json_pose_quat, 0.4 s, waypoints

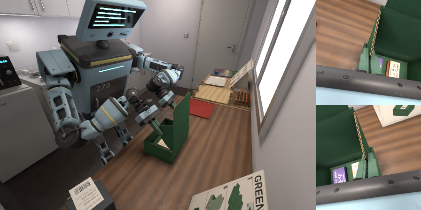R 576 -72 162, 75 4 -66, 6 -100 0, 2. L 546 130 161, 72 17 -67, 24 -97 1, 2. Base. Camera 879 -470 586, -55 68 -49, 78 63 0
{"right": {"position": [0.576, -0.072, 0.162], "rotation": [0.012, -0.911, -0.027, -0.410], "gripper": 0.002}, "left": {"position": [0.546, 0.130, 0.161], "rotation": [0.044, -0.907, -0.110, -0.405], "gripper": 0.002}, "base": [0.000, 0.000, 0.000]}

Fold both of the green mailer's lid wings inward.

{"right": {"position": [0.557, -0.079, 0.142], "rotation": [0.036, -0.847, -0.051, -0.527], "gripper": 0.000}, "left": {"position": [0.527, 0.132, 0.138], "rotation": [0.049, -0.847, -0.077, -0.524], "gripper": 0.000}}
